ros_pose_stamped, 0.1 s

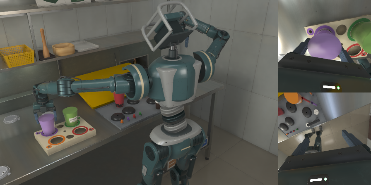R 401 -337 434, 0 0 -100, 0 -100 0, 110. L 426 612 123, 0 0 -100, -22 -97 0, 91. Base. Camera -964 744 902, 79 -44 -43, -49 -87 -2
right_pose: {position: {x: 0.4014, y: -0.3374, z: 0.4344}, orientation: {x: -1.000, y: 0.000, z: 0.000, w: 0.000}}
right_gripper: {position: 0.1100}
left_pose: {position: {x: 0.4257, y: 0.6118, z: 0.1229}, orientation: {x: 0.994, y: -0.113, z: 0.001, w: 0.001}}
left_gripper: {position: 0.0906}
base: {forward: 0.0000, left: 0.0000, turn_left: 0.000}

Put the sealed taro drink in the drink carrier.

right_pose: {position: {x: 0.4008, y: -0.3381, z: 0.4342}, orientation: {x: -1.000, y: 0.000, z: 0.000, w: 0.000}}
left_pose: {position: {x: 0.4255, y: 0.6121, z: 0.1186}, orientation: {x: 0.994, y: -0.113, z: 0.002, w: 0.000}}
left_gripper: {position: 0.0857}
base: {forward: -0.0001, left: -0.0001, turn_left: 0.000}
